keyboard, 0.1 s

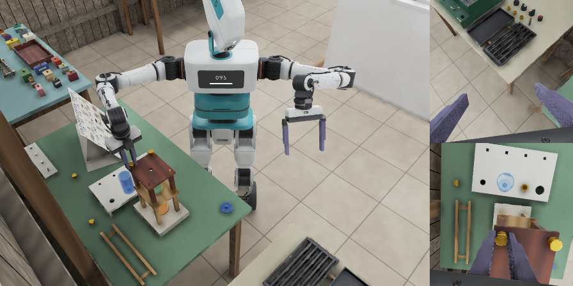R -370 1051 916, 0 100 0, 76 0 65, 23. L 320 982 914, 7 87 -50, -99 0 -14, 128. Base. Camera 2112, -2 72 70, 100 3 0

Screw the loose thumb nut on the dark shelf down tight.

R> z10
